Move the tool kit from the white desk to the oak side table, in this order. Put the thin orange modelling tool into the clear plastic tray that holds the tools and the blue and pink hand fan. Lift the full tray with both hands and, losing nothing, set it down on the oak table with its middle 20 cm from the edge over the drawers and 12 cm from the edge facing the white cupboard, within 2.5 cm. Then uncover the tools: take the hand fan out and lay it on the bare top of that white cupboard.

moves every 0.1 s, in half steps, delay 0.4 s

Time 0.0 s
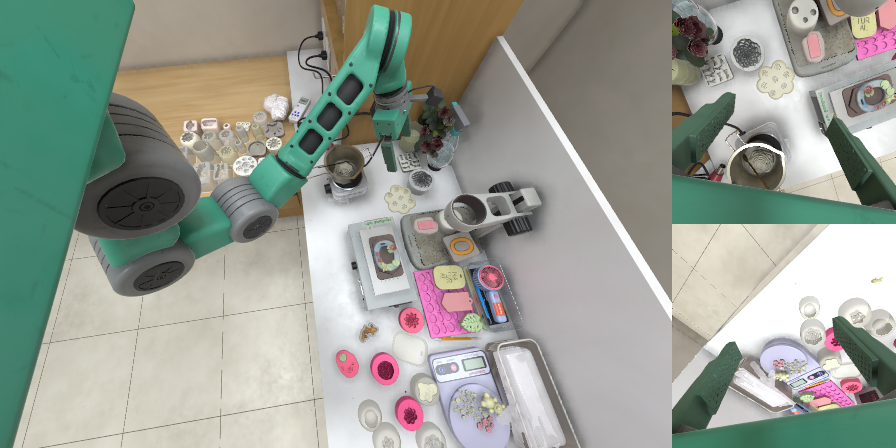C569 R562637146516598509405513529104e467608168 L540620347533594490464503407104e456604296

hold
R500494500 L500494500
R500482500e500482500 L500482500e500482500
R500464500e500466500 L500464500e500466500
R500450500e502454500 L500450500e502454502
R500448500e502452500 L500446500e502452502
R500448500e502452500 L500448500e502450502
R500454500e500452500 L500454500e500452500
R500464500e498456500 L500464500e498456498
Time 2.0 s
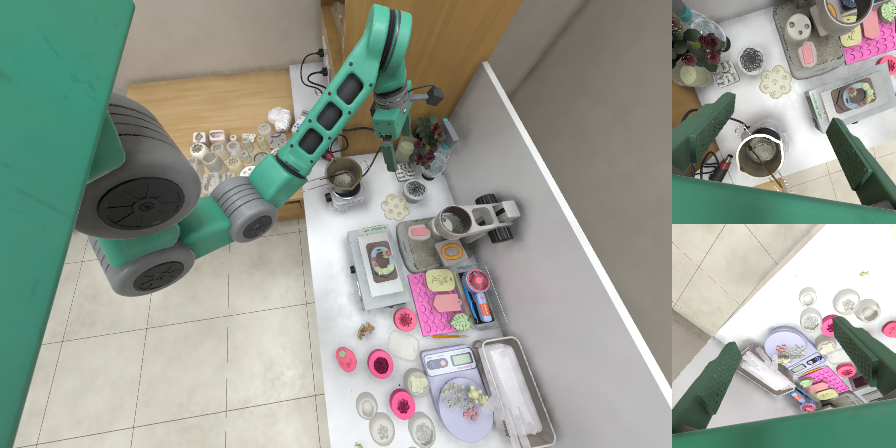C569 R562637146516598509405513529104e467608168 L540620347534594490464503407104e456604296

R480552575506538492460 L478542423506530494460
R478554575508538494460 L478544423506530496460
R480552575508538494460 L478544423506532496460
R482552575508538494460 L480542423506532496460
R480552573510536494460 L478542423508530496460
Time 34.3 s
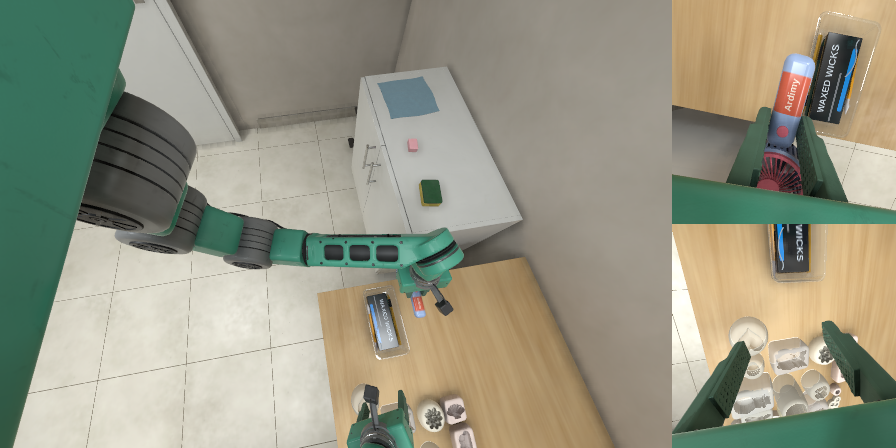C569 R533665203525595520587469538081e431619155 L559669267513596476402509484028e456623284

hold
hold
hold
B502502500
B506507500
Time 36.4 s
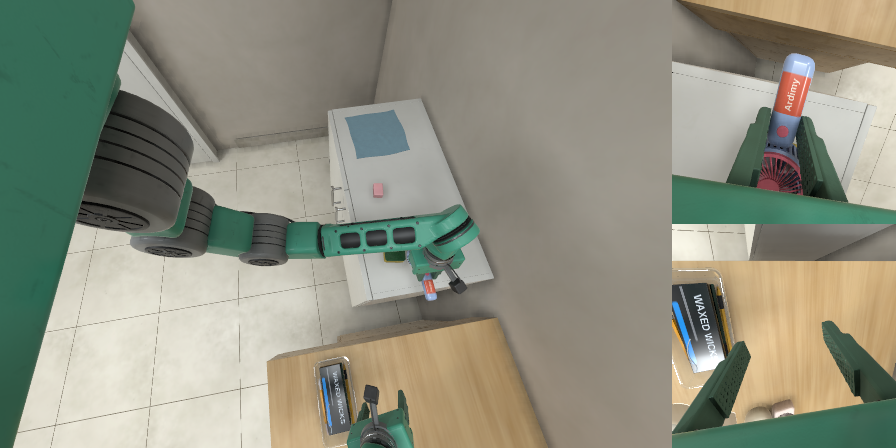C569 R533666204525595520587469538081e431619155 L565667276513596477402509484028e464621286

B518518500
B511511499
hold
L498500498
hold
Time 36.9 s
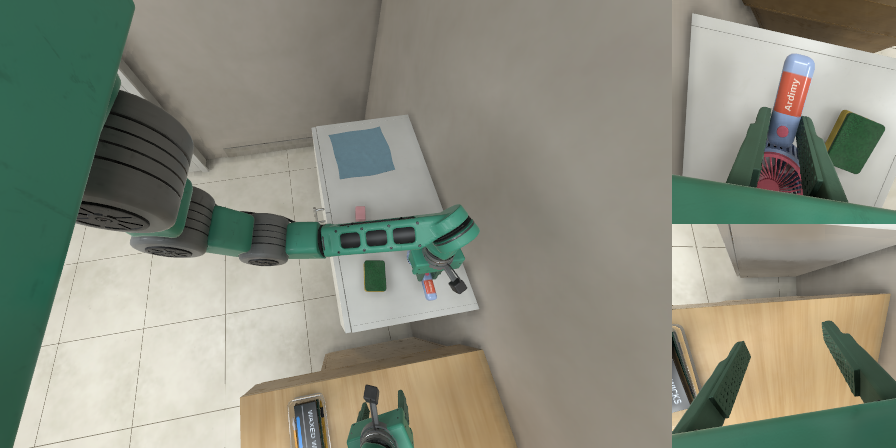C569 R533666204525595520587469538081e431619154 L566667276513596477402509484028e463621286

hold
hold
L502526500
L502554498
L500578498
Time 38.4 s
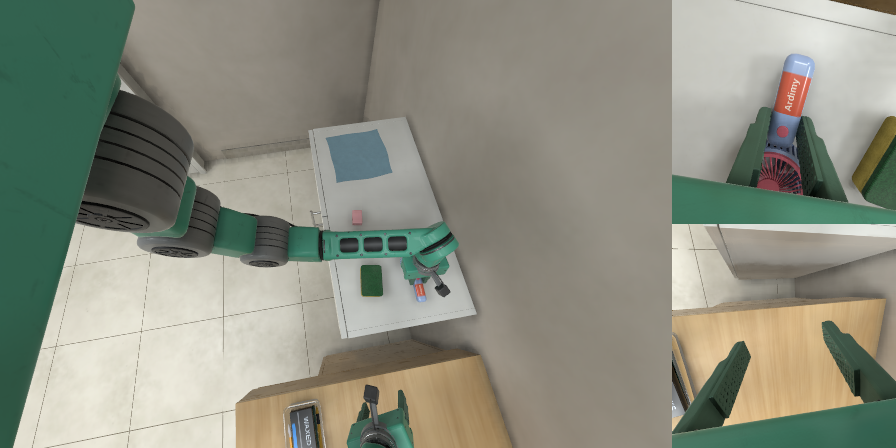C569 R533666203525595520587469538081e431619155 L566687275513596477402509484028e463624286

L500508500
L500508500
L500508502
L500510502
L500510500
L500510500
L500510500
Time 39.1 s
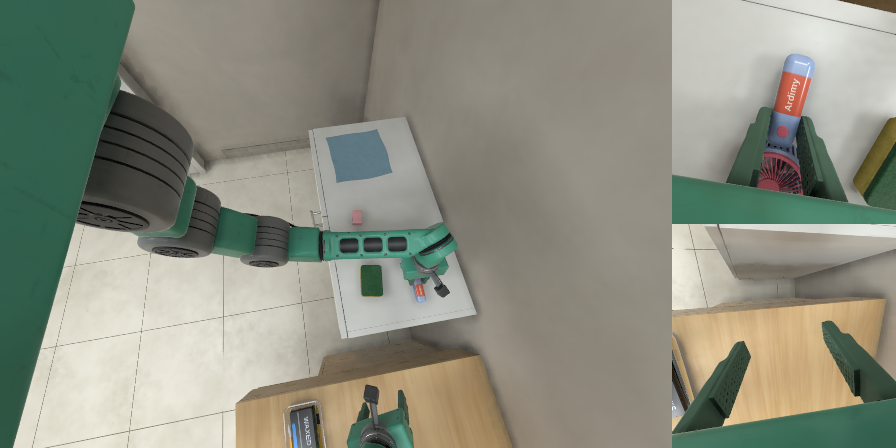C569 R533666203525595520587469538081e431619155 L566688275513596477402509484028e463624286

L500510500
L500500500
L498498500
hold
hold
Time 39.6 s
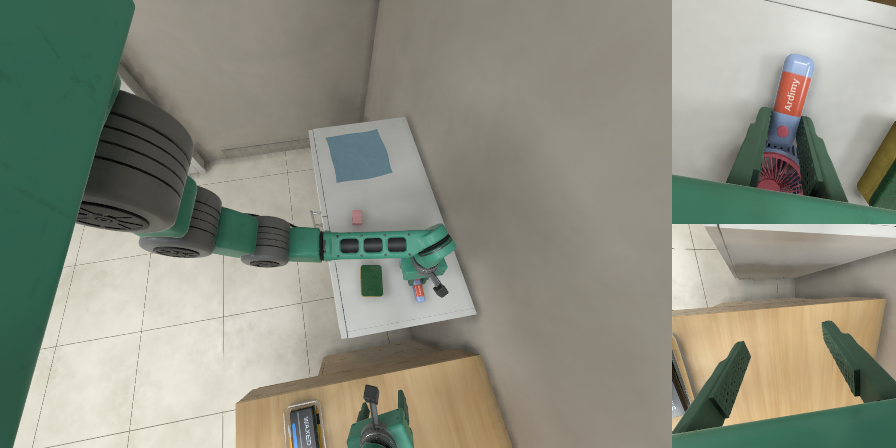C569 R533666204525595520587469538081e431619155 L566690275513596477402509484028e463624286

hold
hold
L500500500500500500517
hold
hold
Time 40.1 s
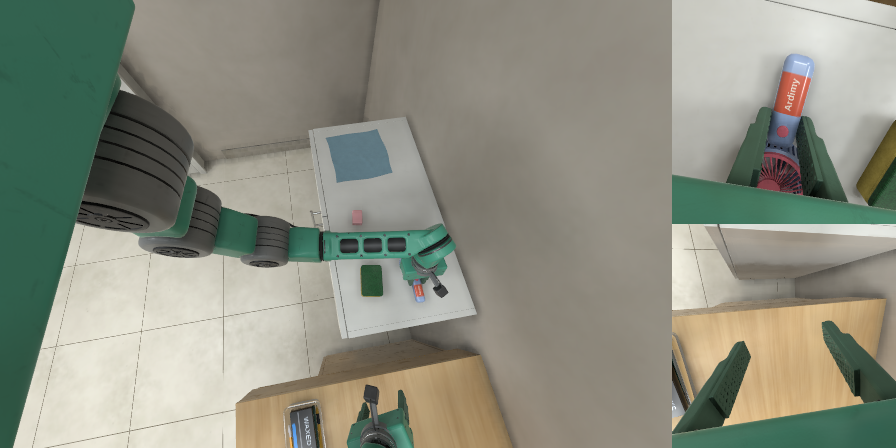C569 R533666203525595520587469538081e431619155 L566690275513596477402509484028e463624286

L500500500
hold
hold
hold
hold
L498496502
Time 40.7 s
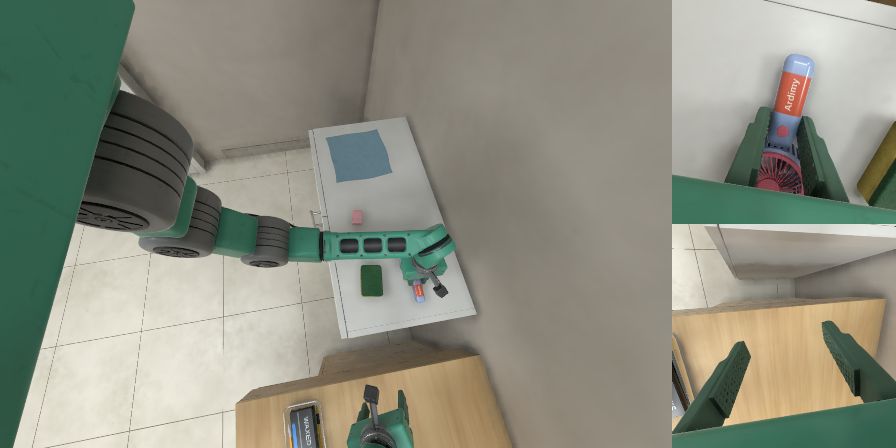C569 R533666203525595520587469538081e431619155 L566690275513596477402509484033e463624286

L498482504
L496466508
L491450512
L485436511500500498535
L472426507502500492500
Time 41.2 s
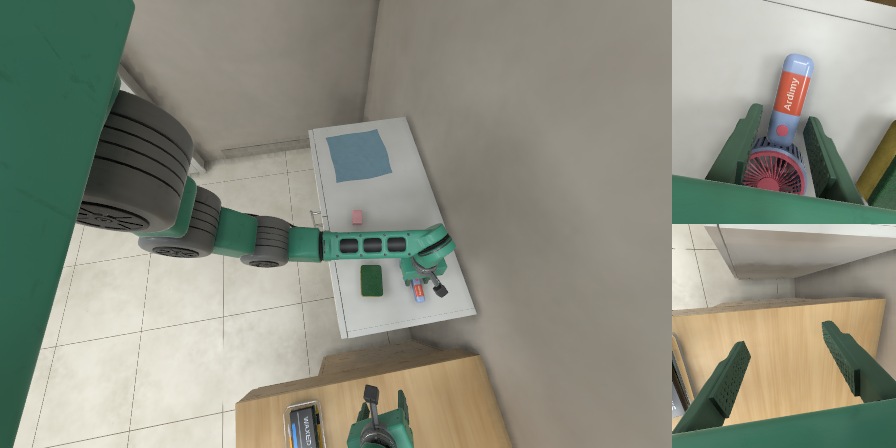C569 R533666203525595520587469538081e431619155 L566690276513596477402509484045e463624286

L460420502503500488500
L450418500503500486500
L454422500503500486500
L462434500505502488500
L472452499502502492500
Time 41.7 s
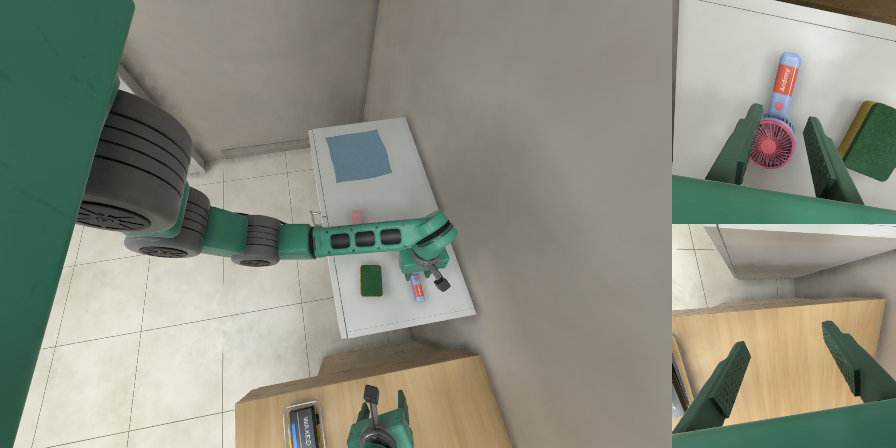C569 R533665204525595520587469538081e431619155 L561674278517596478402514484047e458623286

L486476499
L496492500
L500500500500500500500
hold
hold
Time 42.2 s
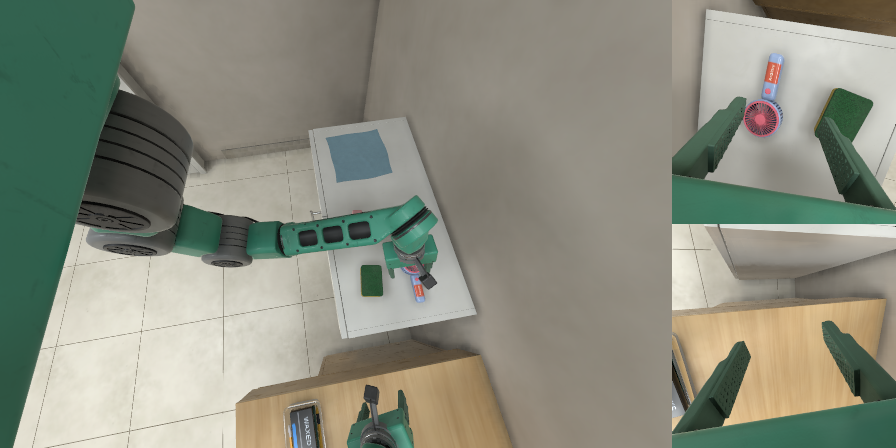C569 R533666203524595520587469538081e431619155 L552658278527594480404524485080e444622285

hold
hold
hold
hold
hold
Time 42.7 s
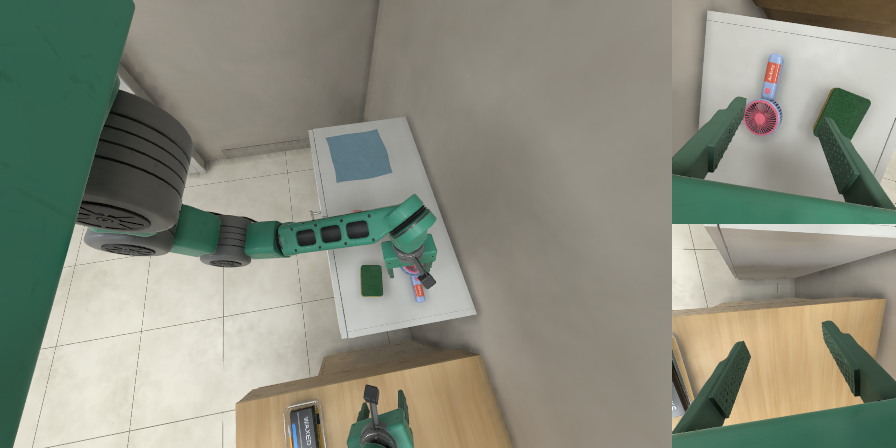C569 R533666204525595520587469538081e431619155 L551658278527594480404524485080e443622285

hold
hold
hold
hold
hold
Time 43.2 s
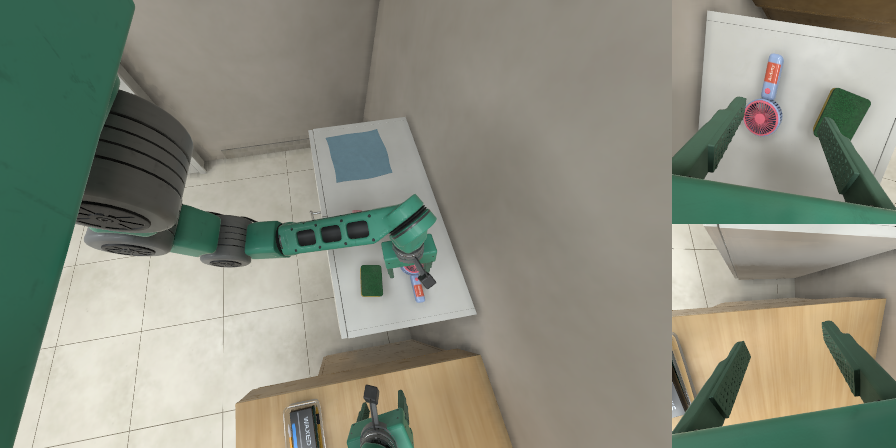C569 R533666204525595520587469538081e431619155 L551658278527594480404524485080e443622285

hold
hold
hold
hold
hold
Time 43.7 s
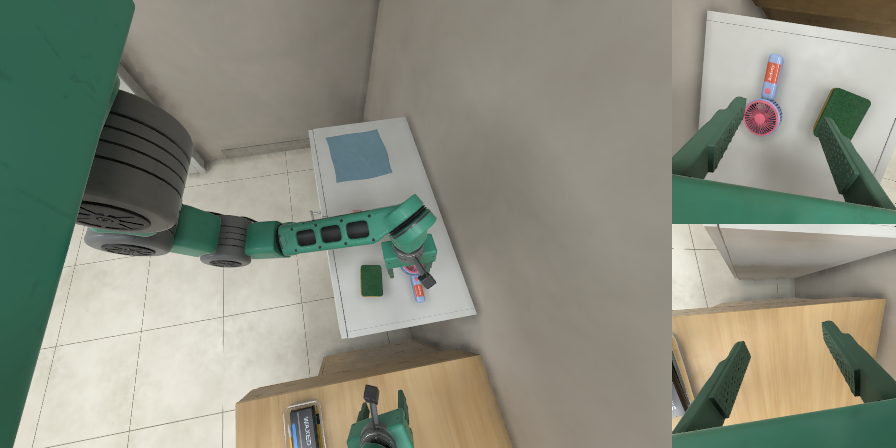C569 R533666204525595520587469538081e431619155 L551658278527594480404524485080e443622285

done
